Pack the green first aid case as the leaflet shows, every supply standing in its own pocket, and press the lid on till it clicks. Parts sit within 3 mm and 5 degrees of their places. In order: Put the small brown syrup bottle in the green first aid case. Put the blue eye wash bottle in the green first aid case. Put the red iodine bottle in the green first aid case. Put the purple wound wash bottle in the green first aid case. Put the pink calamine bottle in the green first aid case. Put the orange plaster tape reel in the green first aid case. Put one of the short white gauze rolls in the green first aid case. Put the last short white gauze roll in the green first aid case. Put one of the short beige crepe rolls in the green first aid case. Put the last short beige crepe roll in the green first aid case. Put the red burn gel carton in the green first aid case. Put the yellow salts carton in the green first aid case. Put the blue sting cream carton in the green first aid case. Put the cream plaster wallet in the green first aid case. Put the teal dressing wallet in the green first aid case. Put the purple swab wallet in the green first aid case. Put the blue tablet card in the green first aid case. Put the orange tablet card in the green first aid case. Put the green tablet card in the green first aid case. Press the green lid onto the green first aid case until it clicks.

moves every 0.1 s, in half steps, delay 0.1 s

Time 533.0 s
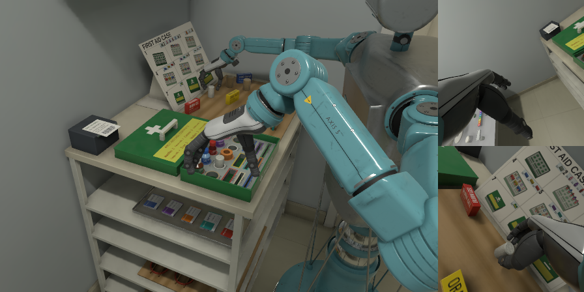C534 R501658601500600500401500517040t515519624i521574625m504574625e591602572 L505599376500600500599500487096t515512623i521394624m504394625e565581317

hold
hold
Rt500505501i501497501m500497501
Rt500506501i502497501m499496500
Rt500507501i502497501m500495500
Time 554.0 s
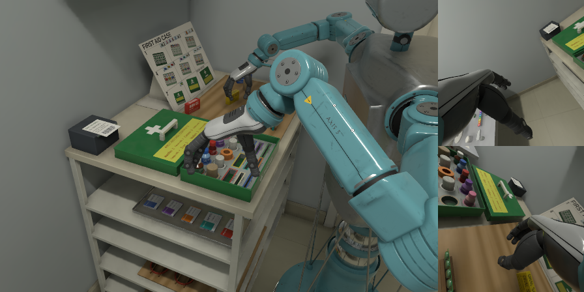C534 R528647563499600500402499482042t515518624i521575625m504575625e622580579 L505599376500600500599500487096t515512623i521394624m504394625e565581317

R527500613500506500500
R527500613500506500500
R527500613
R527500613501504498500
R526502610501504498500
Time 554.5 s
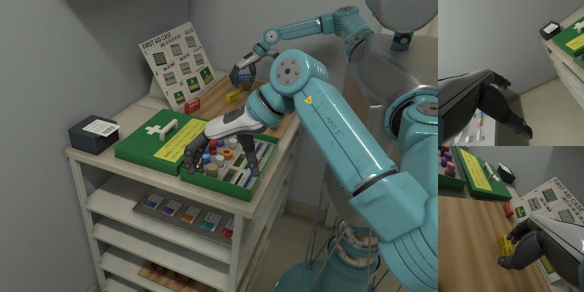C534 R535647590500600499401500486042t515518624i521575625m504575625e624578578 L505599376500600500599500487096t515512623i521394624m504394625e565581317

R526502607502504501500
R523504603502504501500
R522506588
R516508567
R509508544
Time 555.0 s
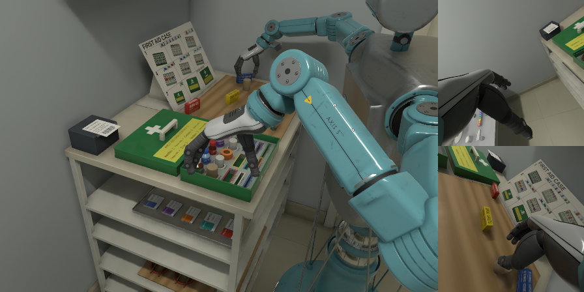C534 R541648617500600499401499490042t515518624i521575625m504575625e618584579 L505599376500600500599500487096t515512623i521394624m504394625e565581317

R505510525
R502508511501502498500
hold
hold
hold
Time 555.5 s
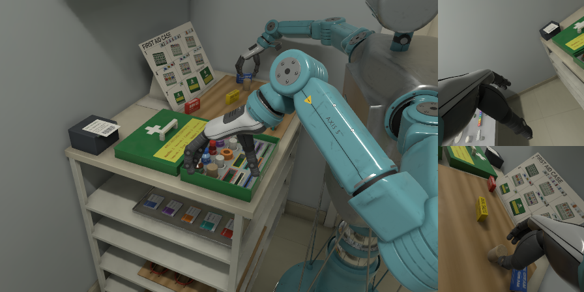C534 R542650623500600500400500490042t515518624i521575625m504575625e614587579 L505599376500600500599500487096t515512623i521394624m504394625e565581317

hold
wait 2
R502512501t500497500i500503500m500503500
R502526501
R501534498t500498500
R500532500
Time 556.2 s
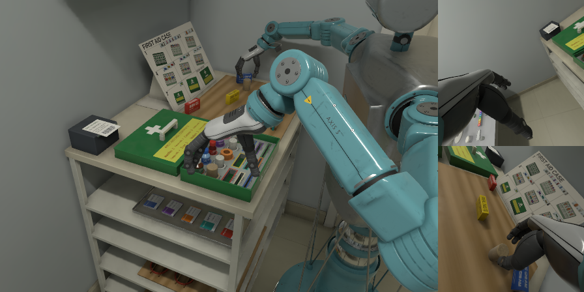C534 R543652623500600500400500490045t515517624i521577625m504577625e614588579 L505599376500600500599500487096t515512623i521394624m504394625e565581317

R500524500
R500514500
R500506500
hold
hold
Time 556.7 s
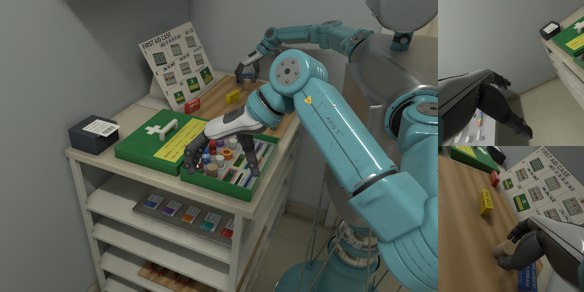C534 R543658623500600500400500490047t515516624i521578625m504578625e612590578 L505599376500600500599500487096t515512623i521394624m504394625e565581317

Rt501509500i500495500m500495500
Rt500506501i501497501m499497501
Rt500508501i502497501m499496501
Rt500508500i501496501m500495500
Rt501509499i500495500m500494499
Rt501510499i500494499m500494499
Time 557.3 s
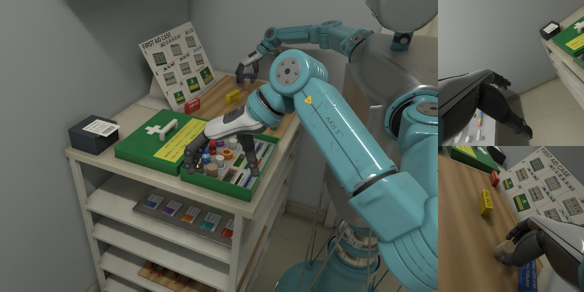C534 R543658623500600500400500490032t516526625i523573627m503572626e612590578 L505599376500600500599500487096t515512623i521394624m504394625e565581317

Rt501511498i500493499m500494499
Rt500511498i500493499
Rt499511498m501494498
Rt498512498
hold
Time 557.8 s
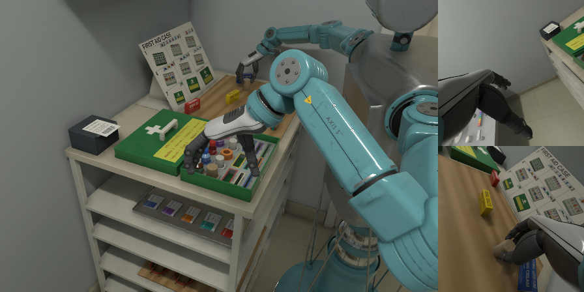C534 R543658623500600500400500490028t516528625i523570626m503570626e612590578 L505599376500600500599500487096t515512623i521394624m504394625e565581317

hold
hold
R499478497
R498454492
R497438475
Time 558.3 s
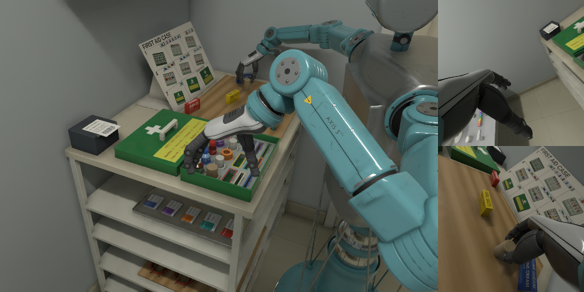C534 R543655623500600500400500491028t514528626i523570626m504571626e614588579 L505599376500600500599500487096t515512623i521394624m504394625e565581317

R494434451500498500500
R490442424500496500500
R487456403499494502500
R484472392499494502500
R483484386497492501500
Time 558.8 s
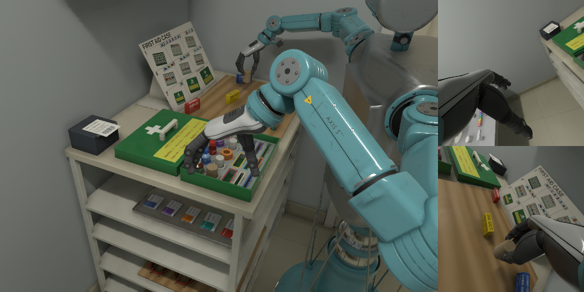C534 R541641608500600501401500488028t514528626i523570626m504571626e624578578 L505599376500600500599500487096t515512623i521394624m504394625e565581317

R482492384498492499500
R482498384498492499500
R482500384499490502500
R484500385497490501500
R484500385498490499500
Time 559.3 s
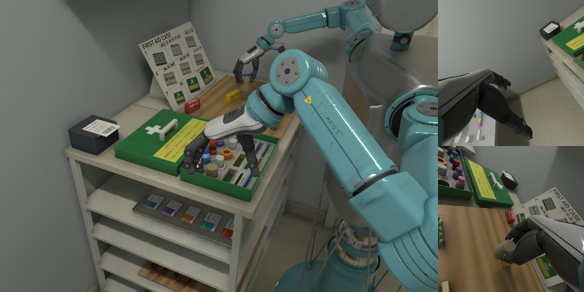C534 R536639578500600501402500481028t514528626i523570626m504571626e628572577 L505599376500600500599500487096t515512623i521394624m504394625e565581317

R482500384498490499500
R482500384499492502500
R483500386499492502500
R483500386498490499500
R481502385498490499500
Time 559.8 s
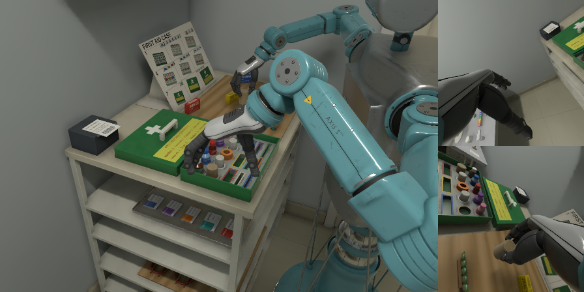C534 R532639544500600500404500472028t514528626i523570626m504571626e619582579 L505599376500600500599500487096t515512623i521394624m504394625e565581317

R483504386500492500500
R483510386500494500500e421576487
R485520390500494500500
R486530400499494502500
R491540425
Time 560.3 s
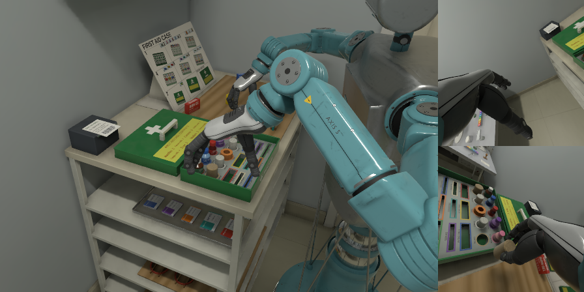C534 R528641517500600500406500466028t514528626i523570626m504571626e603598576 L505599376500600500599500487096t515512623i521394624m504394625e565582317

R494546453
R498540477
R498528492
R501514498
hold
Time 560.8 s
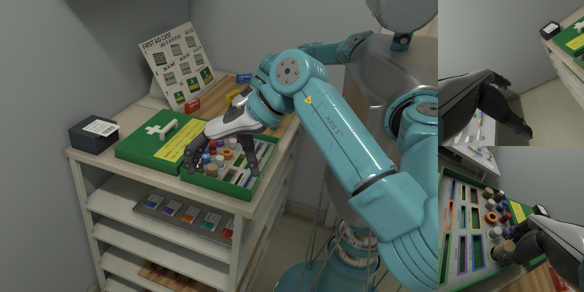C534 R526651506500600500406500465028t514528626i523570626m504571626e595609571 L505599376500600500599500487096t515512623i521394624m504394625e565582317

hold
R499500502
R499500502501500498500
R500500500
hold
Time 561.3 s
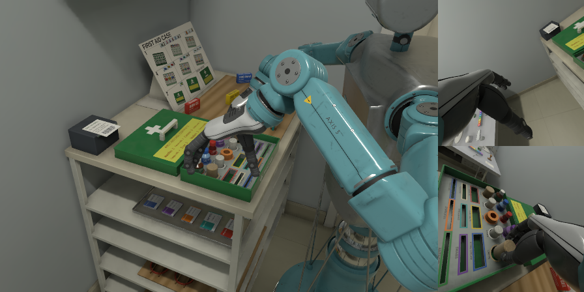C534 R526652506500600500406500465028t514528626i523570626m504571626e596609571 L505599376500600500599500487096t515512623i521394624m504394625e565582317

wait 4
R497502501
R497506501497500501500
R498510499
R500516500
R500520500
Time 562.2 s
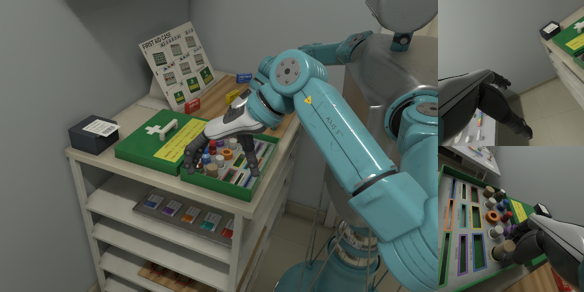C534 R526653506500600499406500465028t514528626i523570626m504571626e596609571 L505599376500600500599500487096t515512623i521394624m504394625e565582317

R500524500
R500518500
R500512500
R500506500
hold
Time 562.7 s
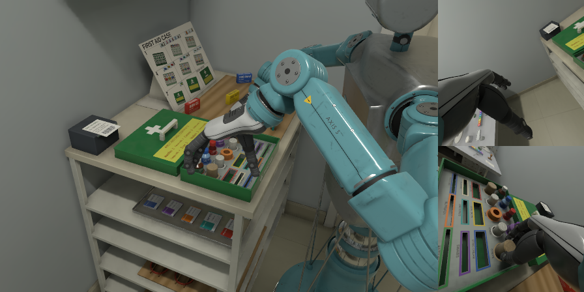C534 R526658506500600499406500465028t514528626i523570626m504571626e596611570 L505599376500600500599500487096t515512623i521394624m504394625e565582317

hold
R500502500t500509498i500496499m500495498
Rt500503500i500499500m500498500
Rt500499500i500501500m500501500
Rt500499500i500502500
Rt500498500i500502500m500502500
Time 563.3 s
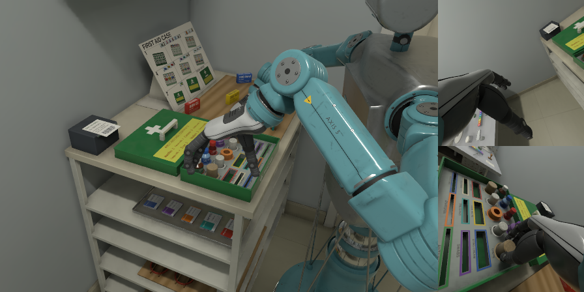C534 R526658506500600499406500465031t514526626i524571626m504572626e596611570 L505599376500600500599500487096t515512623i521394624m504394625e565582317

R500494500t500498500i500503500m500503500
R500478500t500494499i500505500m500506500
R499464502t501491498i499506499m500508499
R492460512500504500500t501493498i498502499m500504499
R481462526500510500500t501497499m501500499
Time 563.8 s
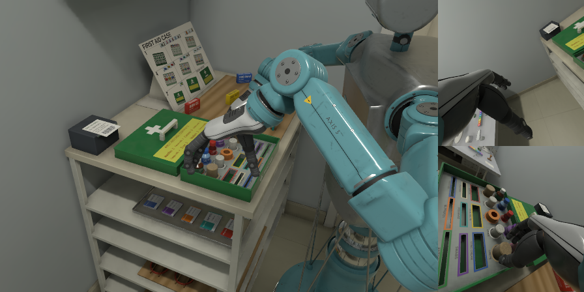C534 R525652507500600499406500466045t514518625i523577626m503579625e596609571 L505599376500600500599500487096t515512623i521394624m504394625e565582317

R465474546500518500500m501497500
R451484564500526500500i499499500m500496500
R445494569500534500500m500497500
R445498569500538500500
R449500567500538500500t500501500
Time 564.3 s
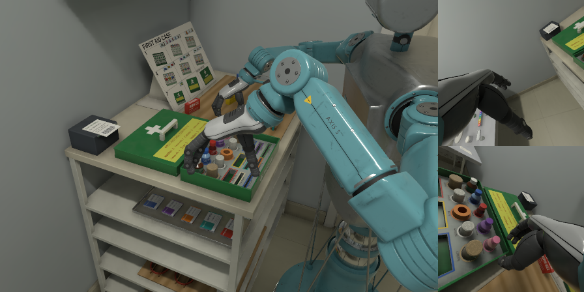C534 R515648520500600499401500487043t515518624i521575626m504575625e595607571 L505599376500600500599500487096t515512623i521394624m504394625e565582317

R451500564502538501500
R452500562502538501500
R452500562502538501500
R452500562503538499500
R452500562503538499500
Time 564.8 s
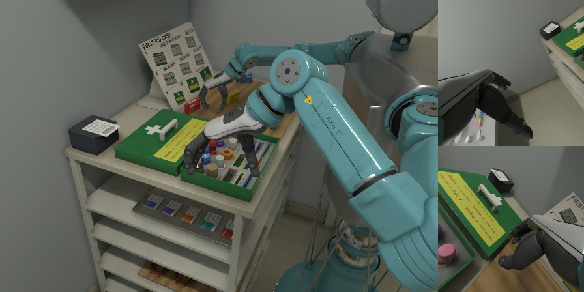C534 R502648537500600499402500522042t515519624i521575626m504575625e590609569 L505599376500600500599500487096t515512623i521394624m504394625e565582317

R450500563502538501500
R448502566502538501500e463498480
R445504569502536501500
R444504571502532501500
R452508562502526501500
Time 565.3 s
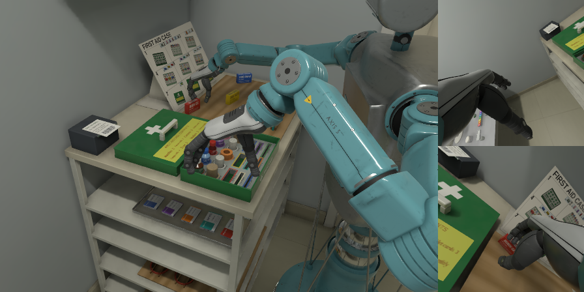C534 R487649557500600499417501555042t515519624i521575626m504575625e578609562 L505599376500600500599500487096t515512623i521394624m504394625e565581317

R461510549502518501500
R475512531
R487514516502502501500
R496510507
R499504502
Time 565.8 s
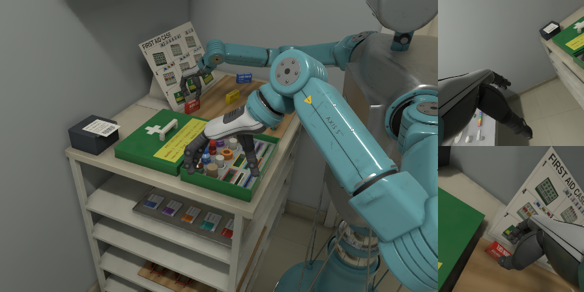C534 R481651564500600500422500562042t515519624i521575626m504575625e573609559 L505599376500600500599500487096t515512623i521394624m504394625e565581317

hold
hold
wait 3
R500514500t500505500i500495500m500495500
R499526502500502500500
R499532502t500501500i500499500m500500501
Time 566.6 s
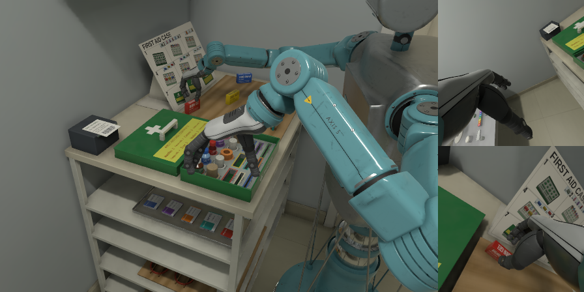C534 R480654565500600500422500562035t515522624i521572626m504572625e573610558 L505599376500600500599500487096t515512623i521394624m504394625e565581317

R498530499t501505499i500496499m500499500
R500522500t500501500i500499500m500499500
R500514500t501503499i500497499
Rt501506499i500495499m500497499
Rt500499500i500501500m500499500
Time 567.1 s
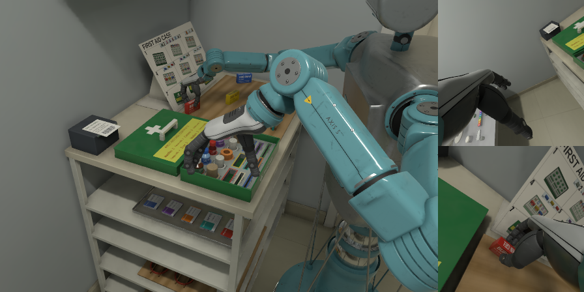C534 R480659565500600500422500563029t515526624i521568625m504570625e573612557 L505599376500600500599500487096t515512623i521394624m504394625e565581317

R500500500i500502501
hold
Rm500501500
Rt499503501i501497500m499497500
Rt500505501m500495500
Ri501496500
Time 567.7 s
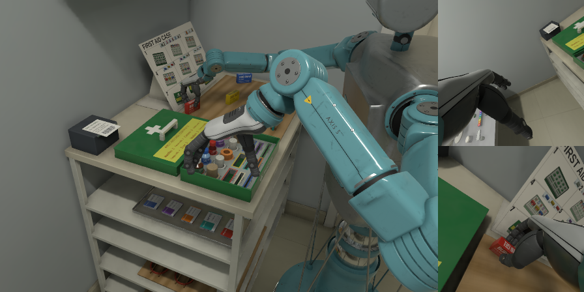C534 R480659565500600500422500563030t515525624i521569626m504569625e573612557 L505599376500600500599500487096t515512623i521394624m504394625e565581317

Rt501507500i500496500m500495499
Rt501508500i500496500m500494499
Rt501508499i500495499m500494498
Rt501510498i500495499m500494498
Rt500511498i500495499m500494498
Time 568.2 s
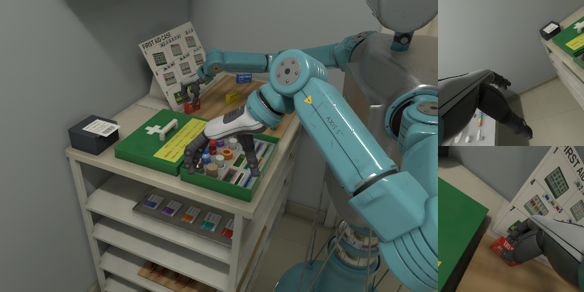C534 R480659565500600500422500563017t516532625i522564625m504563625e573612557 L505599376500600500599500487096t515512623i521394624m504394625e565581317

Rt499511497
Rt498511497
Rt498512497
hold
hold
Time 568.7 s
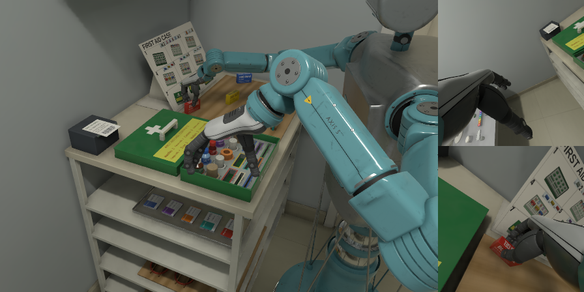C534 R480659565500600500422500563016t515533625i522564626m503562625e573612557 L505599376500600500599500487096t515512623i521394624m504394625e565581317

R501480498
R503456492500498500500
R508436477500492500500
R514430457500482500500
R521438435498464499500
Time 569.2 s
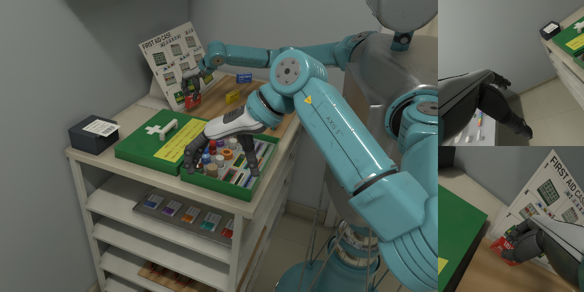C534 R482648560499600500418499558016t515533625i522564626m503563625e574609560 L505599376500600500599500487096t515512623i521394624m504394625e565581317

R527456422498448499500e524482525
R526472419500438500500
R526484424500434500500
R524492427498434499500
R523496431498434499500
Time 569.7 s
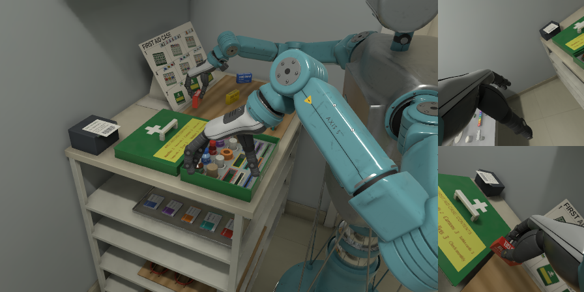C534 R488640542499600501401499514016t515533625i522564626m503563625e579607564 L505599376500600500599500487096t515512623i521394624m504394625e565581317

R520498432498434499500
R520500437498434499500
R519500438499434502500
R519500441499434502500
R519500441498434499500
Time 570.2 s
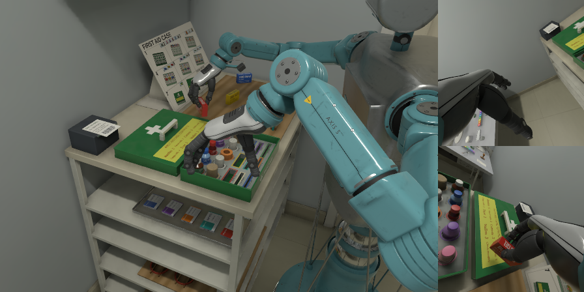C534 R494640525499600500411499455016t515533625i522564626m503563625e579607565 L505599376500600500599500487096t515512623i521394624m504394625e565581317

R518500443498436499500
R518500443498436499500
R519500445500436500500
R517500444500434500500
R518500443500434500500
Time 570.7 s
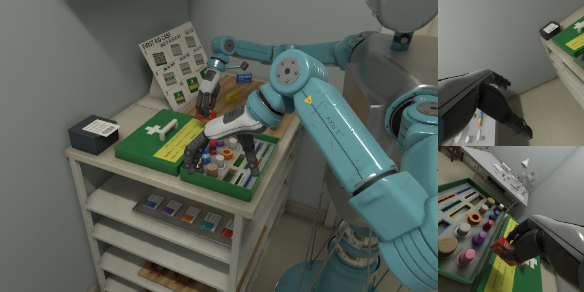C534 R499640508499600500456499410016t515533625i522564626m503563625e571608558 L505599376500600500599500487096t515512623i521394624m504394625e565581317

R518500443498436499500
R518500443500436500500
R518500443500436500500
R519498441500436500500
R520500439500436500500e454488446
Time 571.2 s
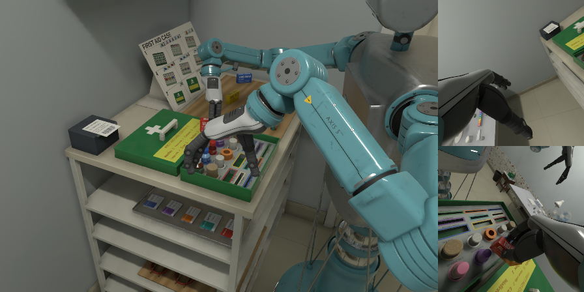C534 R504640494500600499508499400016t515533625i522564626m503563625e561609549 L505599376500600500599500487096t515512623i521394624m504394625e565581317

R520500437500436500500e454486442
R521502435500436500500
R521502430498436499500
R524506427500434500500e461482424
R525510421500436500500e462466426
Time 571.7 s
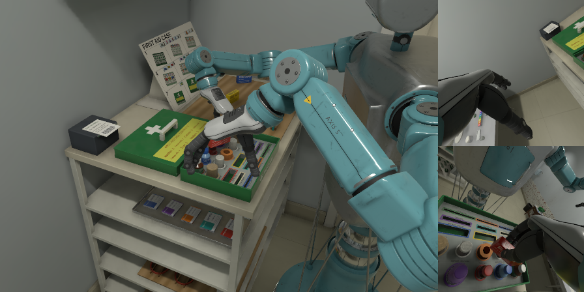C534 R510641475501600498567498426016t515533625i522564626m503563625e548605528 L505599376500600500599500487096t515512623i521394624m504394625e565581317

R527520418500438500500e466462423
R526530419500446500500e472466422
R520542437500464500500e484482437
R513548458500484500500e495504461
R508540481
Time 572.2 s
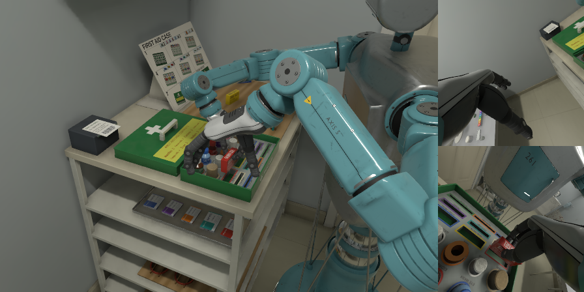C534 R515648458502600499591498458016t515533625i522564626m503563625e542599513 L505599376500600500599500487096t515512623i521394624m504394625e565581317

R503528492
hold
R500504500
hold
hold
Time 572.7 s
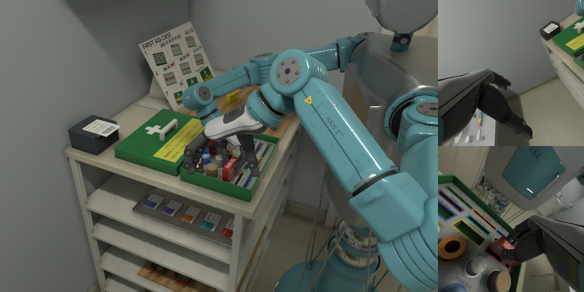C534 R516653456501600499591498458016t515533625i522564626m503563625e543601510 L505599376500600500599500487096t515512623i521394624m504394625e565582317

hold
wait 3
R497504501501494503500
R497508501501490506500
R497512501502494504500
R500516500
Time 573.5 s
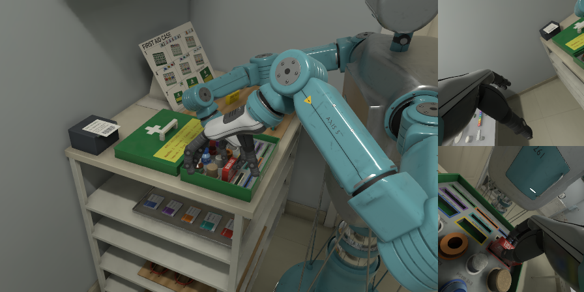C534 R516654456499600500592501462016t515533625i522564626m503563625e543601509 L505599376500600500599500487096t515512623i521394624m504394625e565582317

R500520500
R500522500
R500518500
R500514500
hold
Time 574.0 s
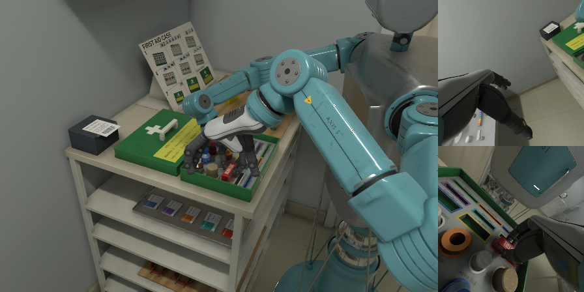C534 R516659456499600500592501462016t515533625i522564626m503563625e543603508 L505599376500600500599500487096t515512623i521394624m504394625e565582317

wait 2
Rt500506499i500498500m500497499
R500502500t499500500i500499500m500499500
Rt500499500i500501500m500501500
Rt500498500i500502500m500502500
R498500499t500498500i500503500m500503500
R500494500t500498500i500503500m500503500
R500478500t500493499i500505500m500506500
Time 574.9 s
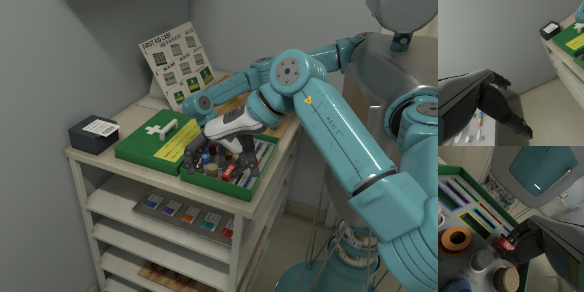C534 R515660456499600500592501462021t515530626i522566626m503565625e543604508 L505599376500600500599500487096t515512623i521394624m504394625e565582317

R502462501t500495499i499502500m501504500
R501446506i499500500m501501500
R506438513t500499499e495468526
R512444529m500498500
R519460544499500497500t501501500
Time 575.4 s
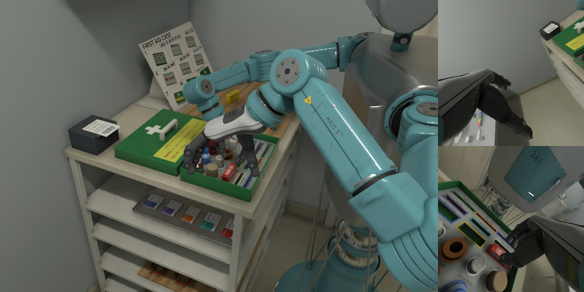C534 R517646459499600500592501462028t515525624i521568626m504568625e542597514 L505599376500600500599500487096t515512623i521394624m504394625e565581317

R519480544
R516492534
R510500518
R503500507
hold
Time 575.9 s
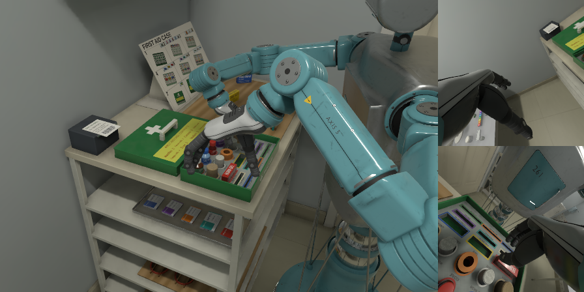C534 R520644467500600500592500462027t515526625i521568626m504568625e544598523 L505599376500600500599500487096t515512623i521394624m504394625e565582317

hold
B497496495
B489487482
B480475467
B474468457
